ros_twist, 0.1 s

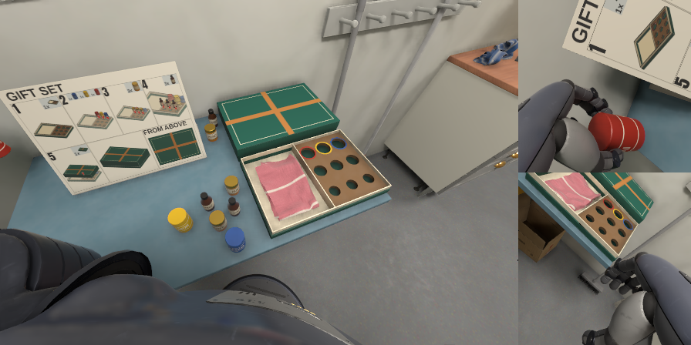R 267 -440 204, 0 0 -100, 71 71 0, 66, tips 15 6 125, 21 87 126, 4 87 125, -13 87 122, -28 89 109. L 282 790 204, -2 28 -96, -100 -9 0, 41, tips 15 -18 124, 24 -74 125, 6 -73 125, -10 -42 56, -22 -41 51. Base. Head 14 55. Camera 119 18 550, 56 14 -82, 24 -97 0

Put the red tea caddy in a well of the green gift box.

right_twist: {linear: {x: 0.000, y: 0.000, z: 0.000}, angular: {x: 0.00, y: 0.00, z: 0.00}}
right_gripper: {position: 0.065}
right_thumb: {thumb_x: 0.000, thumb_y: 0.000, thumb_z: 0.000}
right_index: {index_x: 0.000, index_y: 0.000, index_z: 0.000}
right_middle: {middle_x: 0.000, middle_y: 0.000, middle_z: 0.000}
right_ring: {ring_x: 0.000, ring_y: 0.000, ring_z: 0.000}
right_little: {little_x: 0.000, little_y: 0.000, little_z: 0.000}
left_twist: {linear: {x: 0.022, y: -0.192, z: 0.095}, angular: {x: -0.01, y: 0.00, z: -0.11}}
left_gripper: {position: 0.026}
left_thumb: {thumb_x: 0.000, thumb_y: 0.000, thumb_z: 0.000}
left_index: {index_x: 0.000, index_y: 0.000, index_z: 0.000}
left_middle: {middle_x: 0.000, middle_y: 0.000, middle_z: 0.000}
left_ring: {ring_x: 0.000, ring_y: 0.000, ring_z: 0.000}
left_little: {little_x: 0.000, little_y: 0.000, little_z: 0.000}
cmd_vel: {linear: {x: 0.000, y: 0.000}, angular: {z: 0.00}}
head: {pan: 0.00, tilt: 0.00}
